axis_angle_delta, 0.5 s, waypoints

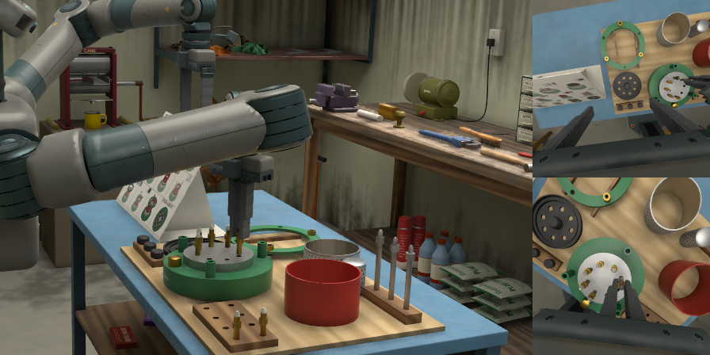R 547 -31 135, 0 0 -100, 50 -86 0, 14. L 546 261 325, 0 0 -100, 0 -100 0, 128. Base. Camera -115 -1632 646, 40 89 -22, 92 -40 4

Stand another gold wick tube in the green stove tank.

right position: 0.0 0.1 -1.0; rotation: 0.97 -0.13 -0.19 0.1; gripper: 0.8
left position: 0.0 0.0 0.0
base: 0.0 0.0 0.0
